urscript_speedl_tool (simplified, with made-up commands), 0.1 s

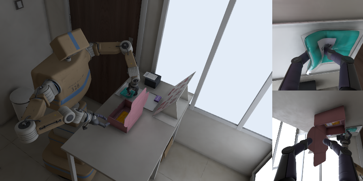R -81 1102 917, 68 62 41, -51 -1 86, 26, tips 0 -21 146, 0 21 146. L 93 1274 1371, -2 98 22, -88 -12 47, 5, tips 0 21 145, 0 -1 143. Base. Camera 1297, 7 66 74, 100 -10 0

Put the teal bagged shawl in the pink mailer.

right: speedl(in_tool([-0.001, -0.002, 0.003, 0.00, 0.00, 0.00]), a=5)
right: rq_move(203)
right: set_thumb([0.000, 0.000, 0.000])
right: set_index([0.000, 0.000, 0.000])
left: speedl(in_tool([-0.013, 0.010, -0.101, 0.00, 0.00, 0.00]), a=5)
left: rq_move(255)
left: set_thumb([0.000, -0.010, -0.001])
left: set_index([0.000, 0.000, 0.000])
set_base([0.000, 0.000, 0.00])
